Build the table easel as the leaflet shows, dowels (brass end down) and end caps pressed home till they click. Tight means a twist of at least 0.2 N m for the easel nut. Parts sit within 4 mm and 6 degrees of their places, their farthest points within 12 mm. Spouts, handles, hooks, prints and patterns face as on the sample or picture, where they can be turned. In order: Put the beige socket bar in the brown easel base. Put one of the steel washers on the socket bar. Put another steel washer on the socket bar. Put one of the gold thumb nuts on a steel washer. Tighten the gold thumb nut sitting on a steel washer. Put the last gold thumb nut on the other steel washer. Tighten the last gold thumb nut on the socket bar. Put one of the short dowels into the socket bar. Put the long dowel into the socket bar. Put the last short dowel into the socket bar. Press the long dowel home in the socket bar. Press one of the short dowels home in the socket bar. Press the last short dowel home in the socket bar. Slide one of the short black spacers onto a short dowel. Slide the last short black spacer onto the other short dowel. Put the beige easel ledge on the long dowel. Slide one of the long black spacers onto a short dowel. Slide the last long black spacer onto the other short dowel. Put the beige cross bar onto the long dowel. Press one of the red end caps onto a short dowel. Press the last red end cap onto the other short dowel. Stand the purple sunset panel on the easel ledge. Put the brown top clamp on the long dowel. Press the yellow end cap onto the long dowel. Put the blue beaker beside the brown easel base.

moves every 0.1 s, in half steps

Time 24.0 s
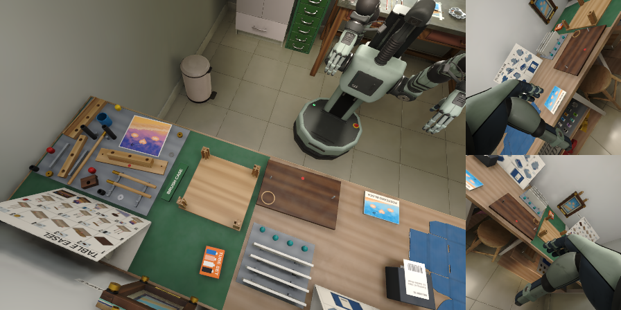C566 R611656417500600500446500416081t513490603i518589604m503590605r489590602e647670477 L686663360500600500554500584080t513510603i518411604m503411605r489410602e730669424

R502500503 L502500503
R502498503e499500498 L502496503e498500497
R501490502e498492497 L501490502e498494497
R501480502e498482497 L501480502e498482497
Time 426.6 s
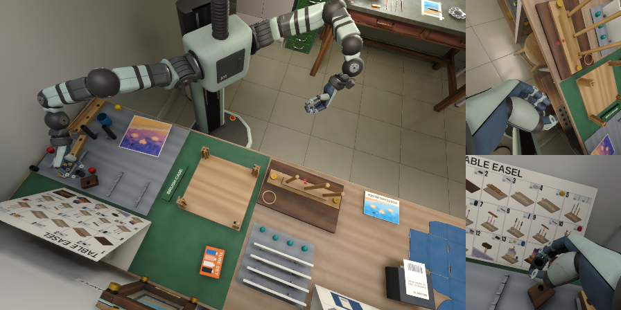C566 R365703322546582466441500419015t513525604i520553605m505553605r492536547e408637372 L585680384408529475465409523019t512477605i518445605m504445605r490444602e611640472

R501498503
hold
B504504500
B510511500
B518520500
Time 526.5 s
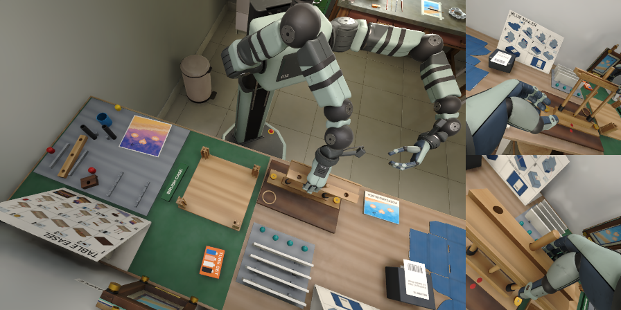C566 R578676306510597520465523409059t512497605i517568605m503568605r489568602e545585370 L652678327407536507496473596019t512477605i518445605m503445605r490444602e683636419

R497506503500498500500e498506487
R497506503500496500500
hold
R500502503500504500500
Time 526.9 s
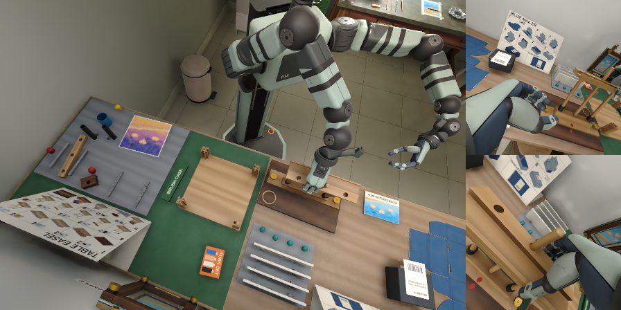C566 R578677307510597520467523409059t512496605i517568605m503568605r489568603e544585369 L652678327407536507496473596019t512477605i518445605m503445605r490444602e683636419

R499502504500506500500
R500502503500500500500
R499502501
R499504501500496497500
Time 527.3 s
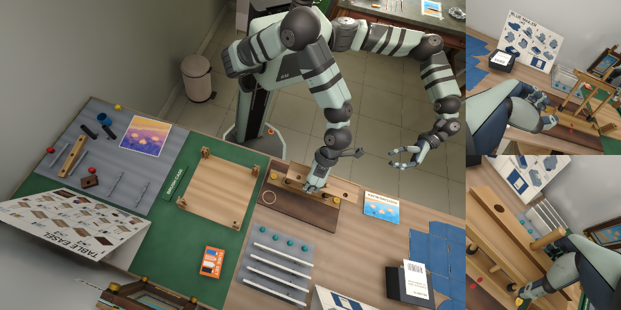C566 R578678307510597520465523409059t512496605i517568605m503568605r489568603e545585368 L652678327407536507496473596019t512477605i518445605m503445605r490444602e683636419

hold
R499504504500502500500
hold
R499502504
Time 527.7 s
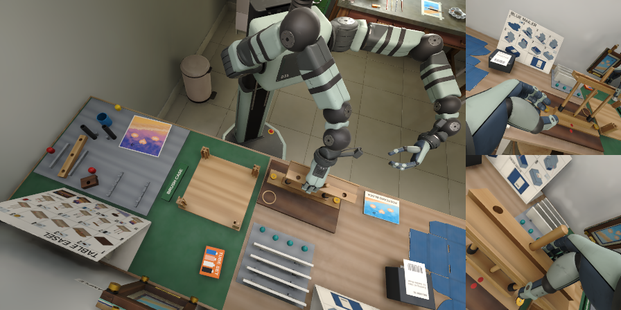C566 R578679307510597520465523409059t512497605i517568605m503568605r489568603e545586368 L652678327407536507496473596019t512477605i518445605m503445605r490444602e683636419

R497500503
hold
hold
R497500500501498499500
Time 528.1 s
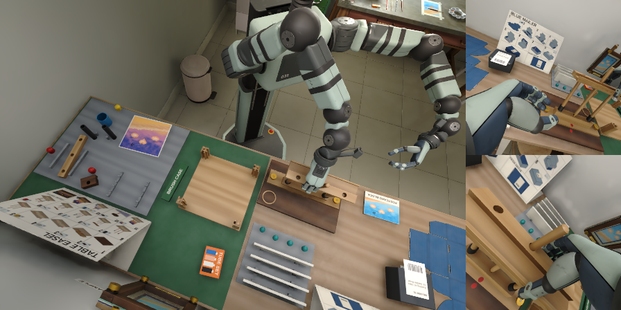C566 R578679307510597520465523409059t512497605i517568605m503568605r489568603e545586368 L652678327407536507496473596019t512477605i518445605m503445605r490444602e683636419

R497502500
R496506502
R497510503
R497514506
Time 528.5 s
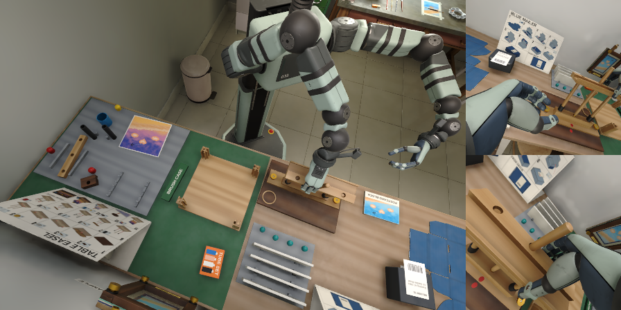C566 R578681307511597521466523409059t512496605i517568605m503568605r489568603e545586367 L652678327407536507496473596019t512477605i518445605m503445605r490444602e683636419

R499518507
R500524508
R500528508
R502534510
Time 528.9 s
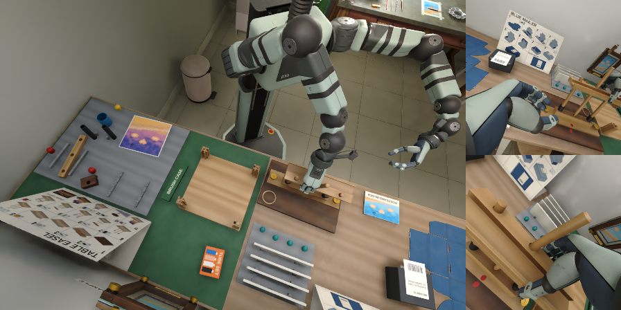C566 R579687309511597521466523409059t512496605i517568605m503568605r489568603e546588366 L652678327407536507496473596019t512477605i518445605m503445605r490444602e683636419

R500538511
R502540513
R502540513500498500500e508524477
R502540513e503528470
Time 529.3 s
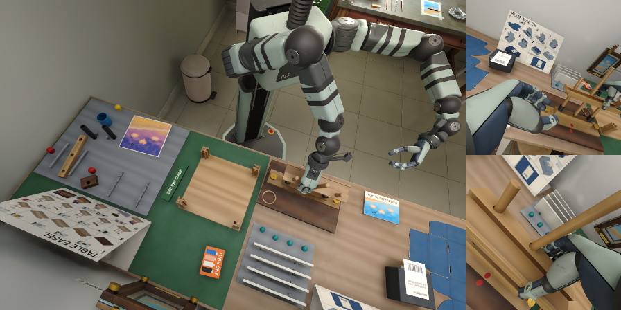C566 R580696311510597521466523409059t512496605i517568605m503568605r489568603e548592363 L652678327407536507496473596019t512477605i518445605m503445605r490444602e683636419

R500540511
R502540513
R502540513
R502540513e511532477
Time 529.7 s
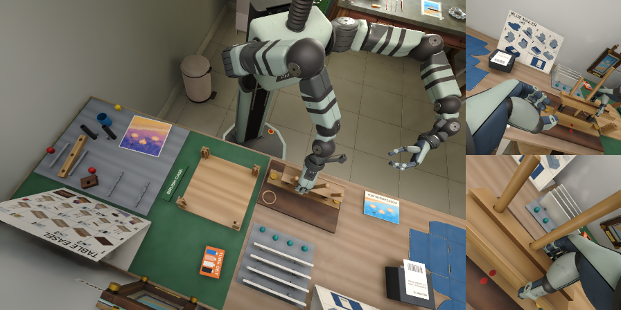C566 R581705314510597521466523409059t512496605i517568605m504568605r489568603e550597359 L652678327407536507496473596019t512477605i518445605m503445605r490444602e683636419

R502540513e503534470
R502536510
R500532508
R499524507
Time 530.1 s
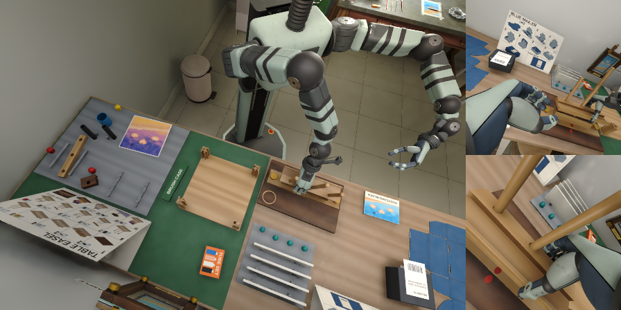C566 R581713315510597521466524409059t512496605i517568605m503568605r489568603e551603354 L652678327407536507496473596019t512477605i518445605m503445605r490444602e683636419

R500516506
R499510504
R499504504
R497502503
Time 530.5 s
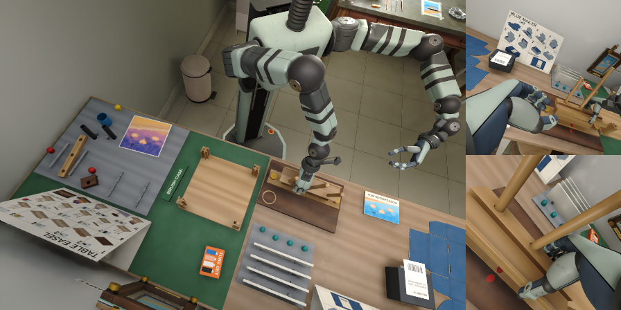C566 R582715316510597521466523409059t512496605i517568605m504568605r489568603e553605354 L652678327407536507496473596019t512477605i518445605m503445605r490444602e683636419

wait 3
Rt500516502i500489499m500494499r501497500
Rt499500500i500499500m500499500r500499500
Rt500499500i500501500m500501500r500501500
hold
Rt500501501i500501500m500501500r500502500
Rt500501500i500501500m500501500r500502500
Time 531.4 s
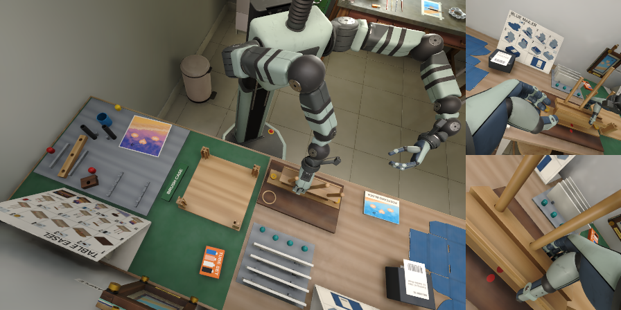C566 R582715316510597521466524409064t513493604i517570606m503570606r489570603e553605354 L652678327407536507496473596019t512477605i518445605m503445605r490444602e683636419

Rt500497499i500505500m500505500r500505500
Rt500496499i500510500m500511500r500509499
Ri500512499m500513499r500511499
Ri500509500m500509500r500509499
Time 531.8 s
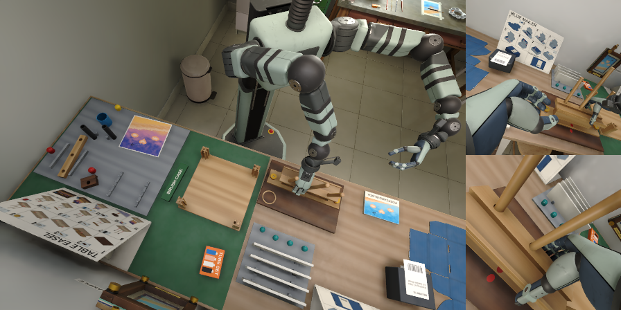C566 R582715316510597521466524409079t513489603i517580605m503581605r489579602e553605354 L652678327407536507496473596019t512477605i518445605m503445605r490444602e683636419

Ri500504500
Rt500501500
Rt500502501
Rt500503501
R497496500t500503501
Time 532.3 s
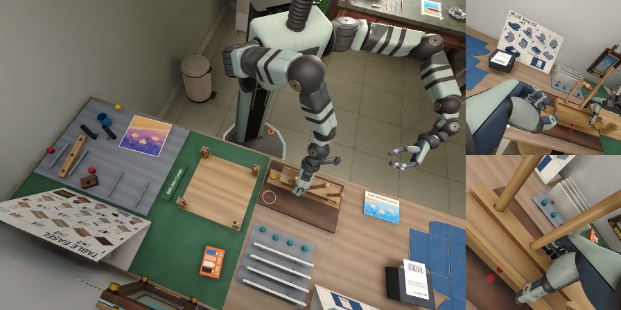C566 R582715316510597521466524409079t513491604i517583606m503583606r489583602e553605354 L652678327407536507496473596019t512477605i518445605m503445605r490444602e683636419

R497490500t500503501
R497482500
R497472503
R500468511t500502500
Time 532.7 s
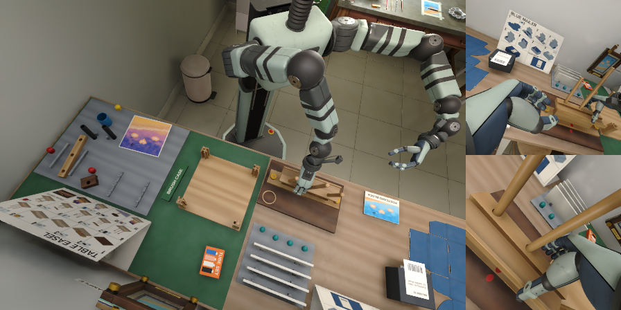C566 R582711316510597521466523409077t513494605i517583606m503583606r489583602e552602355 L652678327407536507496473596019t512477605i518445605m503445605r490444602e683636419

R504468523t500502500
R508472532t500502500
R511474538
R508476538e492488506
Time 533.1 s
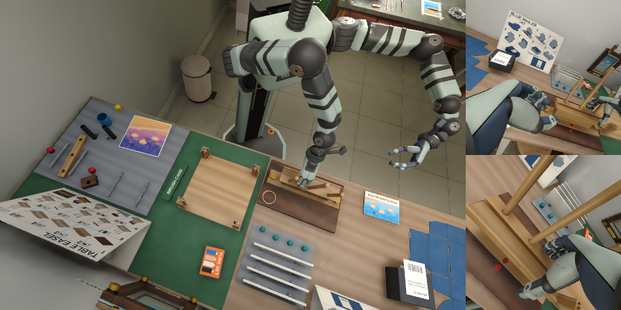C566 R584705323510597521466523409074t513496605i517583606m503583606r489583602e551597359 L652678327407536507496473596019t512477605i518445605m503445605r490444602e683636419

R504474534e483488501
R498478526
R493482516
R495490511
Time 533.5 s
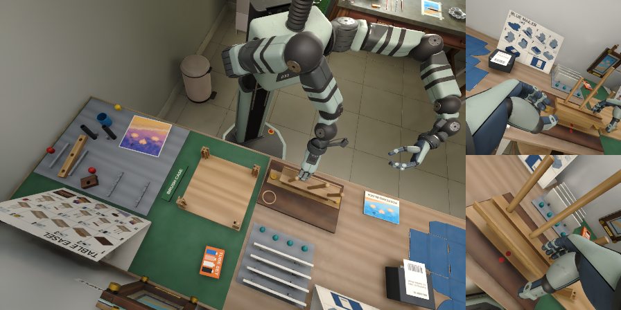C566 R584701327510597521466523409074t513496605i517583606m503583606r489583602e548594360 L652678327407536507496473596019t512477605i518445605m503445605r490444602e683636419

R496494504
hold
hold
hold
hold
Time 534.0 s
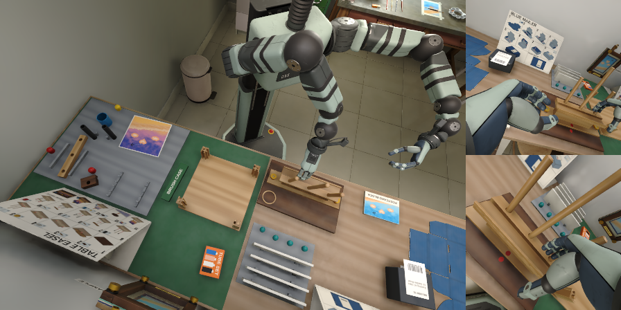C566 R584701328510597521466524409074t513496605i517583606m503583606r489583602e548594361 L652678327407536507496473596019t512477605i518445605m503445605r490444602e683636419

hold
Rt500499500i501501500r500499500
Rt500497500i501503500m501502500r500484499
Rt500495499i502505499m501504500r501460485
Rt500495499i502505499m502506500r502454464
Rt500496499r503468457
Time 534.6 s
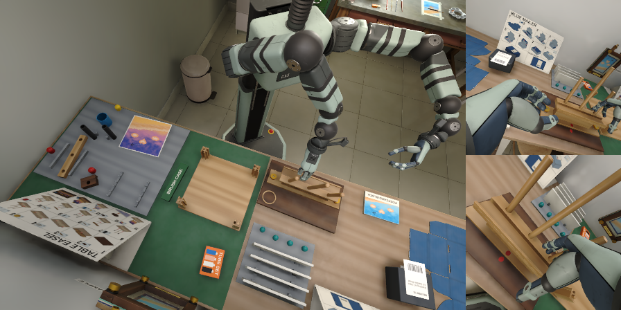C566 R584701328510597521466524409081t513492604i519587605m504587606r490546588e548594361 L652678327407536507496473596019t512477605i518445605m503445605r490444602e683636419

Rr502488471
Rr501498488
Rr500500495
R497496503t500501500i500496501m500499499r500500496
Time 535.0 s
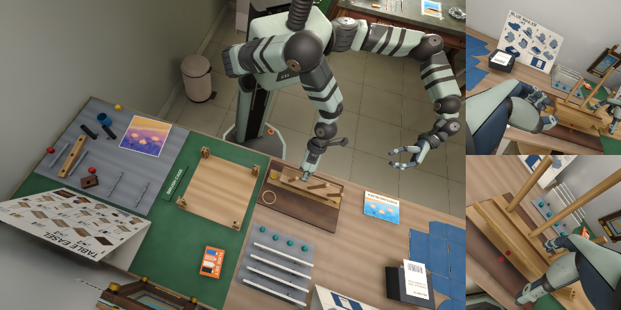C566 R584701328510597521466524409081t513490603i520589604m505589606r492533559e548594361 L652678327407536507496473596019t512477605i518445605m503445605r490444602e683636419

R493486504t500505501i500493501m500495499
R486472509500502500500t500508501i500490501m500492500
R478448515499502499500t500510501i500490500m500490500
R469426518496504499500t500511500i500489500m500489500
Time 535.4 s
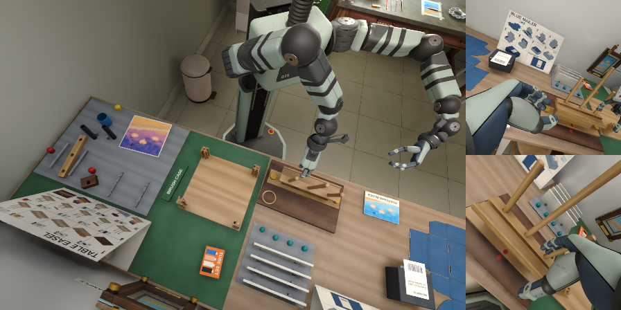C566 R582697329510597521466523409074t513496604i520580606m505583605r492534556e544589363 L652678327407536507496473596019t512477605i518445605m503445605r490444602e683636419

R462414508496506499500t500511500i500489500m500489500
R459412494493508499500t500511500i500489500m500489500
R457416470491512497500t500511500i500496500m500489500
R452424452489518498500t500505500i500496500m500495500
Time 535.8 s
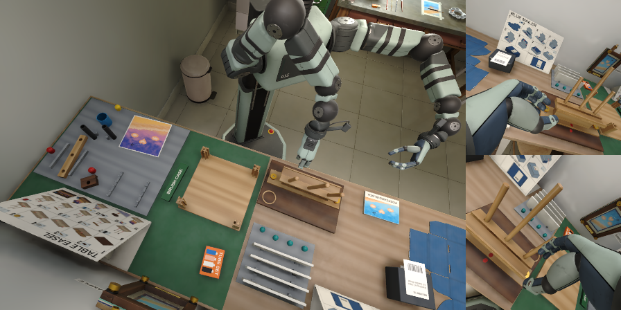C566 R575679329513598516462519410048t513508605i520567606m505570605r492534556e533579371 L652678327407536507496473596019t512477605i518445605m503445605r490444602e682636419

R442442445489518498500t500504500i500497500m500495500
R429458450487518496500t500499500i500499500m500499500
R412476456486516498500t500509499i500495499m500495499r500500499
R403492461487516499500t500501500i500499500m500499500r500501500
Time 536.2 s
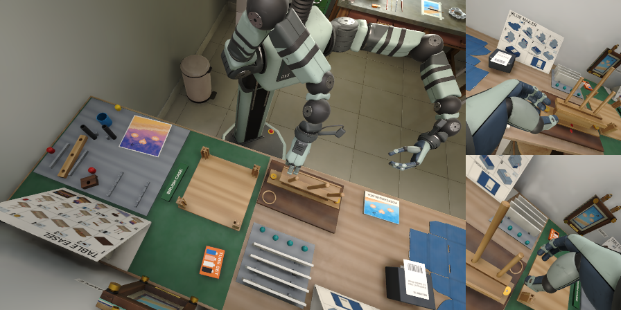C566 R560667316517599504449512415038t513513604i520564605m505564605r492534556e523576373 L652678327407536507497473596019t512477605i518445605m503445605r490444602e683636419

R398500465489516498500t500504500i500497500m500498500r500500499
R398500465489516498500t500498500i500501500m500501500r500500501
R400500463489516498500m500501500
R400500463489516498500
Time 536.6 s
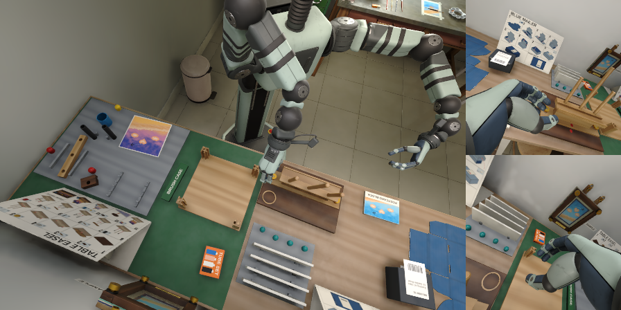C566 R539667307518598494440506420035t513516604i520563605m505563605r492534556e511575372 L652678327407536507496473596019t512477605i518445605m503445605r490444602e682636419

R397500464489514498500
R397500464489514498500r500500499
R397502464487516499500e443516488
R400500463487516499500e444518489
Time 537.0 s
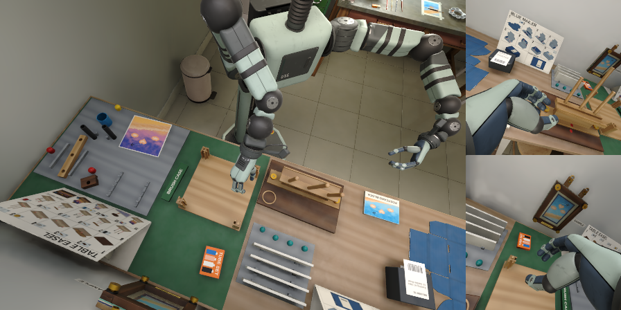C566 R520667300519597485433502426036t513515604i520563605m505564605r492534556e498578371 L652678327407536507496473596019t512477605i518445605m503445605r490444602e683636419

R401500465489516498500
R401500465489516498500
R400500463489516498500
R401500468489516498500
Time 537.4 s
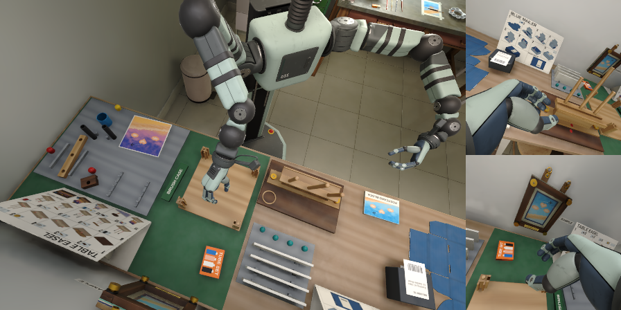C566 R497667290518595474423497436036t513515604i520563605m505564605r492534555e486582370 L652678327407536507496473596019t512477605i518445605m503445605r490444602e683636419

R402502485487516499500
R407504503487516499500e462512514
R416506525489514498500e513482521
R424506543489514498500e554462521
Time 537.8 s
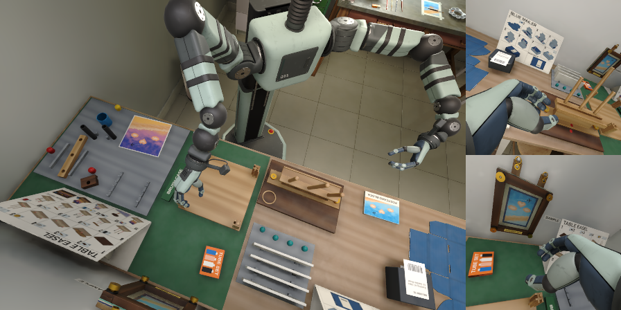C566 R477669289516592464417493445036t513515604i520564605m505564605r492534555e481583374 L651678327407536507496473596019t512477605i518445605m503445605r490444602e683636419

R425502553487516499500e557466518
R421504558489516498500e536480512
R414506559489516498500e520488508
R411508559489516498500e510494501
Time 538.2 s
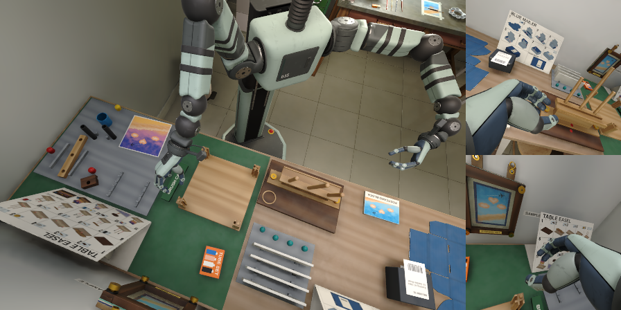C566 R460669300513588454411490455036t513515604i520564605m505564605r492534555e489577377 L652678327407536507496473596019t512477605i518445605m503445605r490444602e682636419

R411510559489518498500e504502493
R415510558489518498500e501506484
R415508558487516496500e495512479
R415508558487516496500e489518473
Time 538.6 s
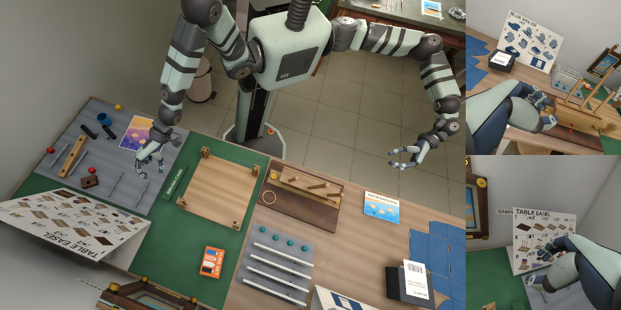C566 R442671312509583446406489468036t513515604i520564605m505564605r492534555e489578376 L652678327407536507496473596019t512477605i518445605m503445605r490444602e682636419

R414508559489516498500e482524469
R414508559489516498500e476528464
R414508559487516499500e469536463
R414508559487518499500e463544460
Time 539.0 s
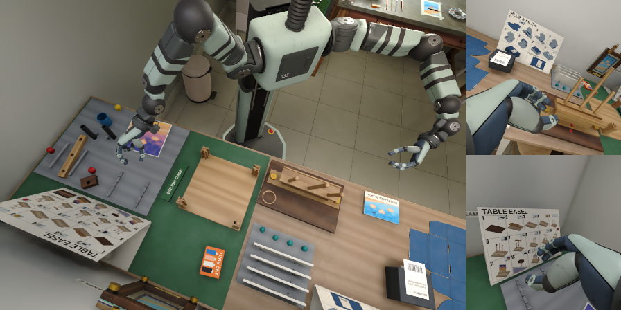C566 R424673324503578438403488480036t513515604i520564605m505564605r492534555e484584369 L652678327407536507496473596019t512477605i518445605m503445605r490444602e682636419

R417508559487518496500e459550462
R417508559487516496500e454552470
R423514562487516499500e447556480
R431520567487516499500e443552496
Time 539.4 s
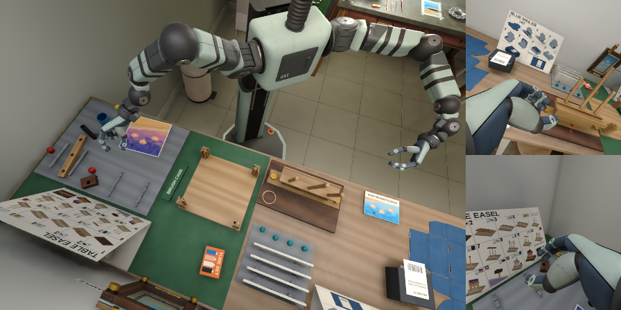C566 R406675336497573431401489493036t513515604i520564605m505564605r492534555e474595363 L652678327407536507496473596019t512477605i518445605m503445605r490444602e682636419

R444530574487516496500e438550510
R457540581487518496500e437558515
R464548585487518499500e438566513
R466550586487518499500e440578515
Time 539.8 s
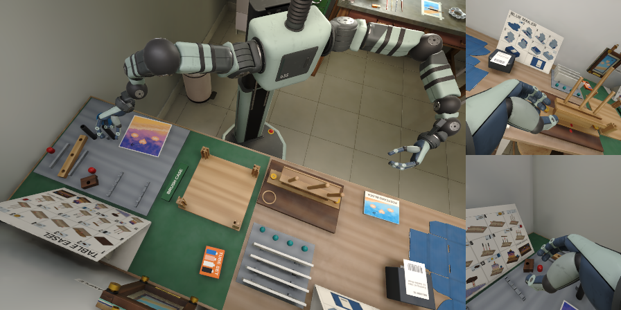C566 R396683352490566426401491506036t513515604i520564605m505564605r492534555e460607365 L651678327407536507496473596019t512477605i518445605m503445605r490444602e682636419

R466550586486518498500e443574526
R466550586486518498500e446572537
R467550584486516498500
R467550587489518498500
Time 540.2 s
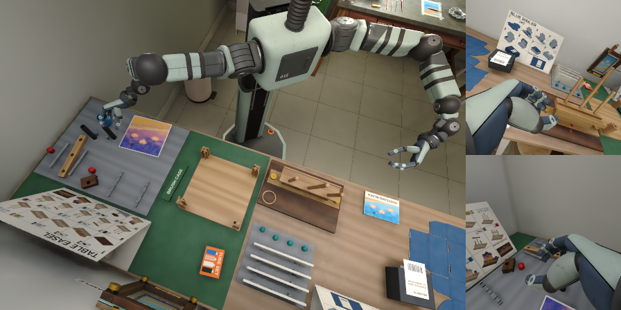C566 R388694369481559421402494519036t513515604i520564605m505564605r492534555e448623373 L651678327407536507496473596019t512477605i518445605m503445605r490444602e682636419

R469550583489518498500
R467550582487518499500
R461554573489514498500
R455558562490512499500
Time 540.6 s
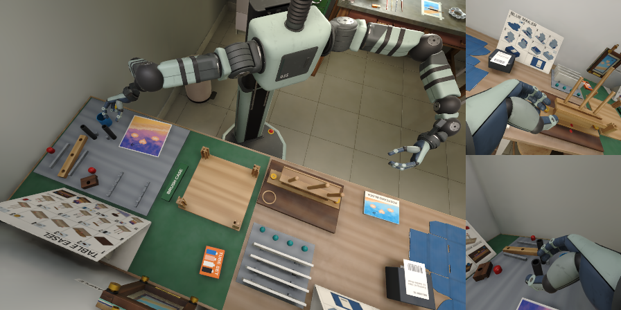C566 R380705386473553419405499531036t513515604i520564605m505564605r492534555e443639381 L651678327407536507496473596019t512477605i518445605m503445605r490444602e682636418

R459560538494508500500
R467562515497506500500
R477550501
R489534495
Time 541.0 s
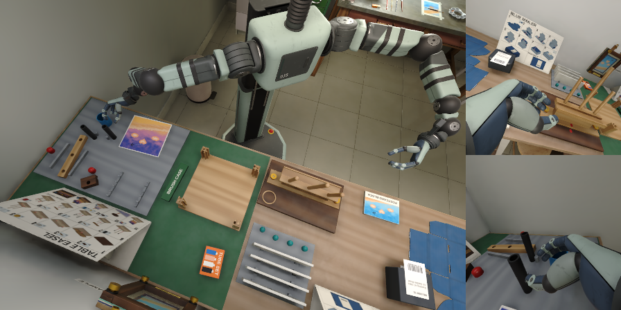C566 R372717390470550419406500535036t513515604i520564605m505564605r492534555e441649385 L651678327407536507496473596019t512477605i518445605m503445605r490444602e682636418

R494518495
hold
hold
hold
R501498501
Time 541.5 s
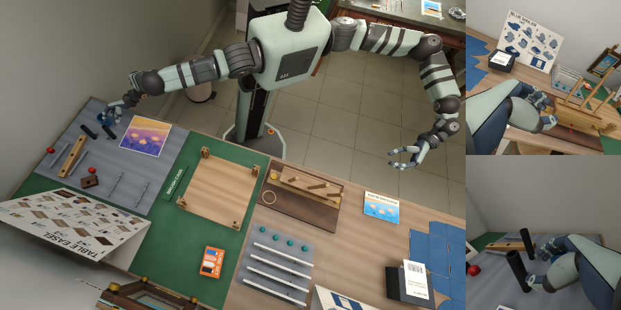C566 R372719389470550419406500535036t513515604i520564605m505564605r492534555e441650385 L651678327407536507496473596019t512477605i518445605m503445605r490444602e682636418

hold
R501500499
R498502490
R495506479
R493512466497500500500
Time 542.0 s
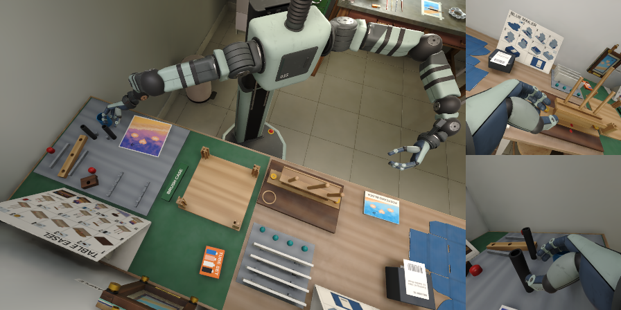C566 R371720387470550419406500535036t513515604i520564605m505564605r492534555e442649385 L651678327407536507496473596019t512477605i518445605m503445605r490444602e682636418

R492518462
R492520468
R495520479
R497514492
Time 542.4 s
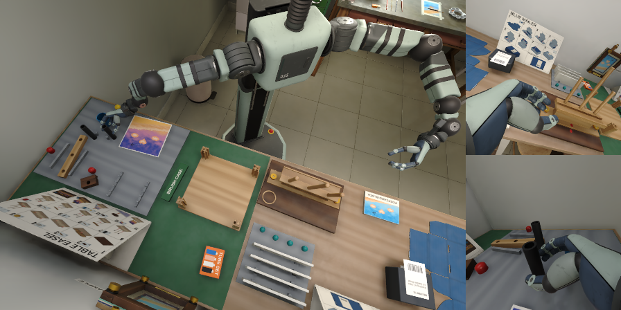C566 R369724380470549418406500535036t513515604i520564605m505564605r492534555e442650384 L651678327407536507496473596019t512477605i518445605m504445605r490444602e682636418

R500510497
hold
hold
hold
Rt500504500i500496500m500496500
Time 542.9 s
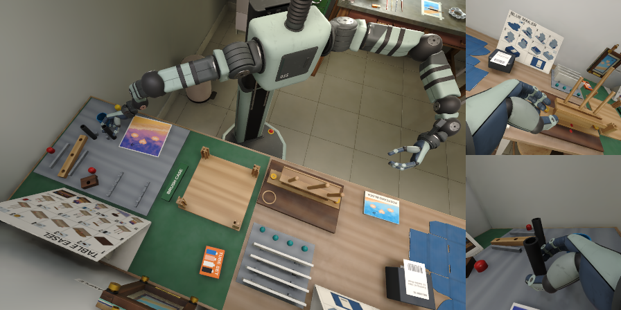C566 R369726379470549418406500535036t513515604i520564605m505564605r492534555e442651384 L651678327407536507496473596019t512477605i518445605m503445605r490444602e682636418

Rt500505500
Ri500496500m500495500
Rt500504500i500496500m500495500
Rt500503500i500496500m500496500
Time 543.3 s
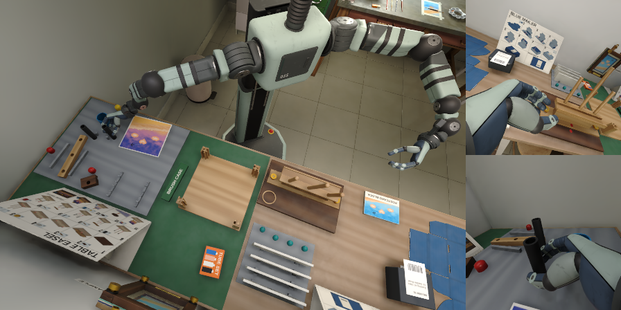C566 R369726379470549418406500535027t513520604i520559605m505559605r492534555e442651384 L651678327407536507496473596019t512477605i518445605m503445605r490444602e682636418

Rt500503500i500496500m500495500
Rt500504500i500496500m500495500
Rt500504500i500496500
Rt500501500i500496500m500500501
